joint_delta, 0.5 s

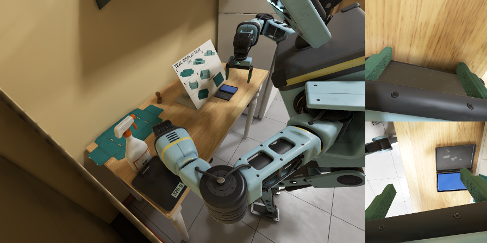R joints 129 51 -90 135 -81 91 -1, 361 -191 149, 0 0 -100, 100 -7 0, 110. L joints 113 59 -93 97 -94 80 -62, 524 356 21, 1 -2 -100, -99 17 -1, 110. Torso joints 359. Base. Camera 247 677 658, 37 -62 -69, -90 -41 -12

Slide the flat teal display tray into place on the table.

R500499500500500500501500 L508500541528564502563500 B500500500
